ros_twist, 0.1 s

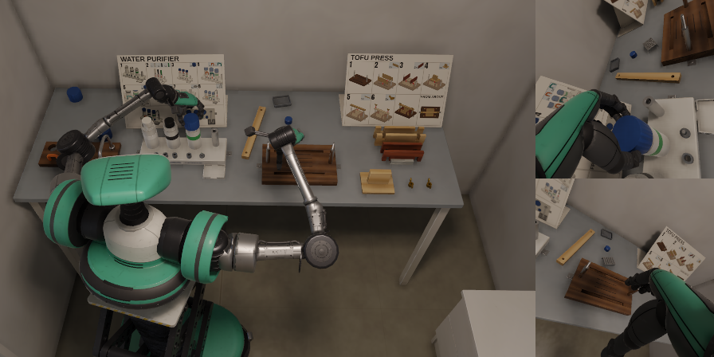R 462 -317 306, 0 0 -100, 100 1 0, 96, tips 15 -12 123, 21 106 124, 4 106 125, -13 107 122, -28 104 102. L 628 82 178, 0 1 -100, -76 65 0, 52, tips 15 -12 124, 24 -79 125, 6 -78 126, -10 -43 56, -22 -41 51. Base. Camera -527 -527 1533, 57 15 -80, 27 -96 1

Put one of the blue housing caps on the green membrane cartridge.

right_twist: {linear: {x: 0.000, y: 0.000, z: 0.000}, angular: {x: 0.00, y: 0.00, z: 0.00}}
right_gripper: {position: 0.096}
right_thumb: {thumb_x: 0.000, thumb_y: 0.000, thumb_z: 0.000}
right_index: {index_x: 0.000, index_y: 0.000, index_z: 0.000}
right_middle: {middle_x: 0.000, middle_y: 0.000, middle_z: 0.000}
right_ring: {ring_x: 0.000, ring_y: 0.000, ring_z: 0.000}
right_little: {little_x: 0.000, little_y: 0.000, little_z: 0.000}
left_twist: {linear: {x: 0.000, y: 0.000, z: 0.000}, angular: {x: 0.00, y: 0.00, z: 0.00}}
left_gripper: {position: 0.053}
left_thumb: {thumb_x: 0.000, thumb_y: 0.000, thumb_z: 0.000}
left_index: {index_x: 0.000, index_y: 0.000, index_z: 0.000}
left_middle: {middle_x: 0.000, middle_y: -0.013, middle_z: -0.002}
left_ring: {ring_x: 0.000, ring_y: 0.000, ring_z: 0.000}
left_little: {little_x: 0.000, little_y: 0.000, little_z: 0.000}
cmd_vel: {linear: {x: 0.000, y: 0.000}, angular: {z: 0.00}}
